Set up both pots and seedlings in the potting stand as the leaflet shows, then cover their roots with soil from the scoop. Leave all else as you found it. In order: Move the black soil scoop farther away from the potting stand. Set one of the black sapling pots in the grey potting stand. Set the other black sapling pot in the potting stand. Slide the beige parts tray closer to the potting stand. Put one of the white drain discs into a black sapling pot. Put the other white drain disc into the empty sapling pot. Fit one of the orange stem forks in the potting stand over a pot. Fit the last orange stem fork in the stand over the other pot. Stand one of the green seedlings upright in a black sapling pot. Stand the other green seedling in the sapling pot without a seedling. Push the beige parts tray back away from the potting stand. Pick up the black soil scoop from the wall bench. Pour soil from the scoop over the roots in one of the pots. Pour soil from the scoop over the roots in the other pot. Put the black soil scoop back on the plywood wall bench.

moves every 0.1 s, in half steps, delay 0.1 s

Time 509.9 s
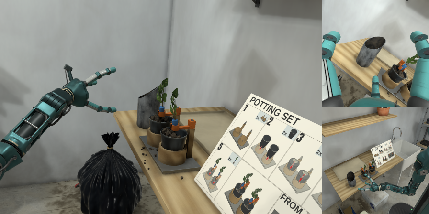C519 R457575515575496566566499425148t500416652i573542652m427542652e402597406

hold
hold
hold
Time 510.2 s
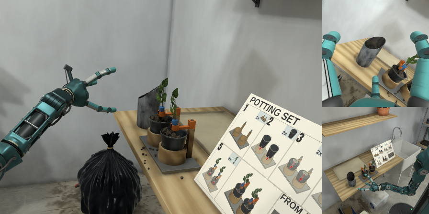C519 R457575515575496566566499425148t500416652i573542652m427542652e402597406

done
